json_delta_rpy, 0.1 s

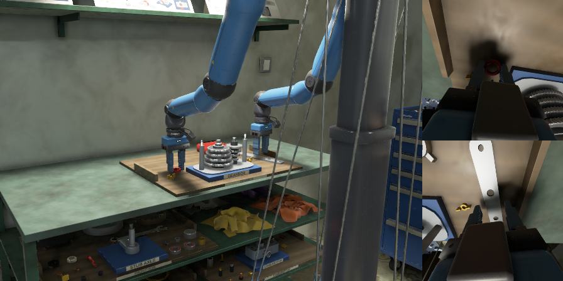R 529 -227 49, 0 1 -100, 22 -97 0, 52. L 536 192 39, 0 0 -100, 0 -100 0, 37. Base. Camera -764 936 483, 80 -56 -22, -57 -82 1

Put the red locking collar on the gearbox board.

{"left": {"position": {"x": -0.1, "y": 0.2, "z": -3.7}, "rotation": {"roll": 0.0, "pitch": 0.0, "yaw": 0.2}, "grip": 0.00}}
